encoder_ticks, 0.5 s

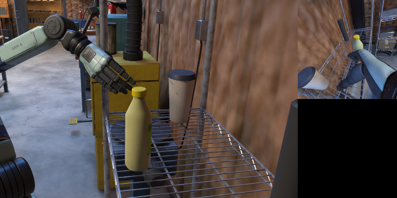R joints 58 -47 34 103 10 61 86, 371 29 184, 78 10 -62, 8 -100 -6, 96, tips 15 -12 123, 21 106 124, 4 106 125, -13 107 122, -28 104 102. Camera 265 -751 404, 21 92 -34, 98 -21 3
2707,1509,2440,3214,2165,2741,3024,96,15,-12,123,21,106,124,4,106,125,-13,107,122,-28,104,102

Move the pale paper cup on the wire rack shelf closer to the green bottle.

2528,1653,2385,3324,2253,2425,2852,96,15,-12,123,21,106,124,4,106,125,-13,107,122,-28,104,102
